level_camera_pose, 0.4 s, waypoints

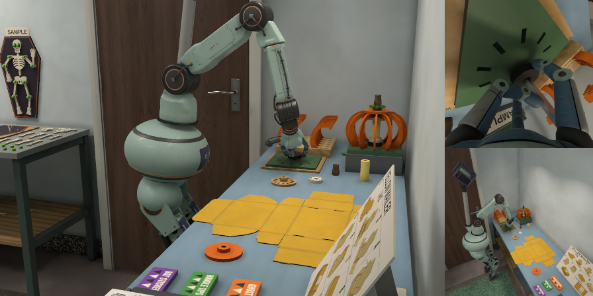R 276 491 1878, 19 82 55, 27 -58 77, 51, tips 0 28 102, 33 15 150, -34 14 150. Base. Camera 1307, 0 24 97, 100 1 0
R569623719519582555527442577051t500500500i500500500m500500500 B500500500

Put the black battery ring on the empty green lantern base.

R569626719519582554527442577036i485497497m515498497
